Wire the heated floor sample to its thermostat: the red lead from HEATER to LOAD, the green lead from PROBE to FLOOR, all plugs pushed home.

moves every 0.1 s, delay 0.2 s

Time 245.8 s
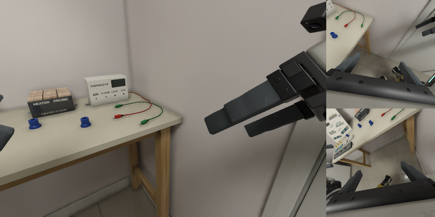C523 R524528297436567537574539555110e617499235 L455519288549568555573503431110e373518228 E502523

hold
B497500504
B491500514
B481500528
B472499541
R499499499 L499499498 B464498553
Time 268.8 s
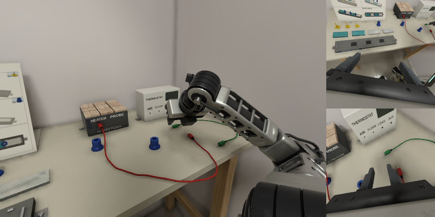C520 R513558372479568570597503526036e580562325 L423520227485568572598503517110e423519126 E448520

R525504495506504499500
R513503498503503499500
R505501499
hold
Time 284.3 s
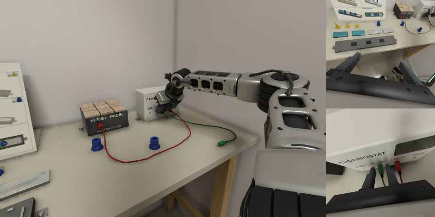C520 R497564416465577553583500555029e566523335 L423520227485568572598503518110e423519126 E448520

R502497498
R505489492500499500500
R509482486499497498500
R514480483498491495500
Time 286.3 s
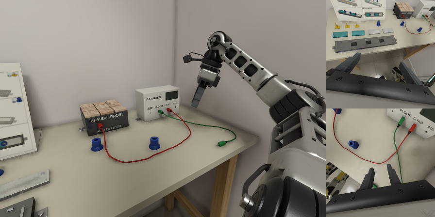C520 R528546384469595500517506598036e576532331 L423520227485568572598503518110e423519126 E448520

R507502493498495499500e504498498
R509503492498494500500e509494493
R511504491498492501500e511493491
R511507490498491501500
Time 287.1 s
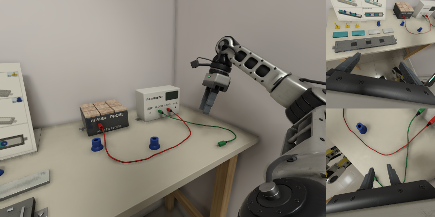C520 R536550377470595488495511599036e581530326 L423520227485568572598503518110e423519126 E448520

R518512484500482505500e513488481
R516512485502483505500
R515511486503483505500
R514510488503483505500
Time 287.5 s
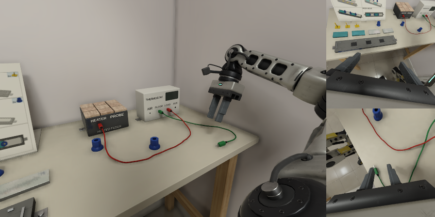C520 R544555370468593479468510594036e588523318 L423520227485568572598503518110e423519126 E448520

R512510489503484505500
R509508491503488504500
R506504495502492503500
R503502498
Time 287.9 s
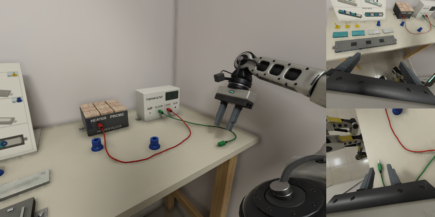C520 R549560364467591476446502584036e592523312 L423520227485568572598503518110e423519126 E448520

R501501499
R500500499500500500500
R500500500
hold
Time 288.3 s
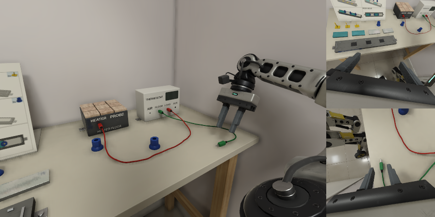C520 R550561363466591476442500582036e593523310 L423520227485568572598503518110e423519126 E448520

R499506500502502496500
R498513498506505491500
R498520497508508488500
R498524498508508488500
R498523499505505492500
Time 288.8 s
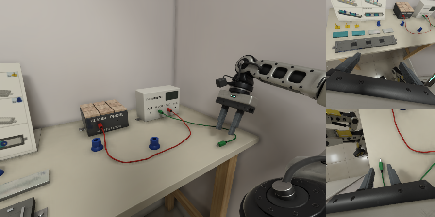C520 R550563363471594480445500583036e594522308 L423520227485568572598503518110e423519125 E448520

R499518500502502497500
R500510500
R500503500
hold
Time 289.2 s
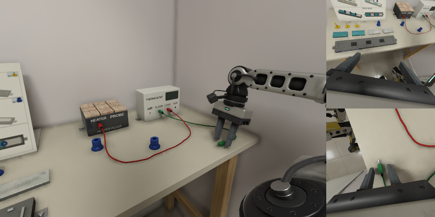C520 R549573362482598490452500588036e595520305 L423520227485568572598503518110e423519126 E448520

R500500500500500500464
hold
hold
hold
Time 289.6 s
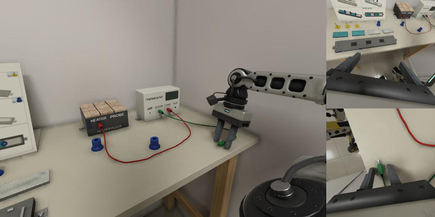C520 R549574362481598490452500588021e595520305 L423520227485568572598503518110e423519126 E448520

hold
R498493501500502499500
R496484504500504499500
R491478509501508500500
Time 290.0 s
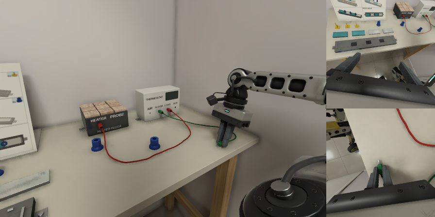C520 R549573362481598490452500588012e595520305 L423520227485568572598503518110e423519126 E448520

R486478514502514500500
R481480518502517499500
R478482521502518499500
R476484522503518500500
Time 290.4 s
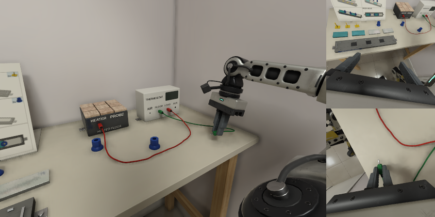C520 R545565366481598494463499593012e593519308 L423520227485568572598503518110e423519126 E448520

R473486522503517501500
R470489521502517501500e482513526
R467492521502518501500
R468494517502516501500
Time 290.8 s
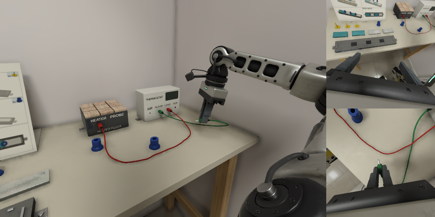C520 R533557377481598503492496600012e587520317 L423520227485568572598503518110e423519126 E448520

R472497513502513501500
R475498511502511502500e486493510
R472498511502512502500
R465499512502514502500
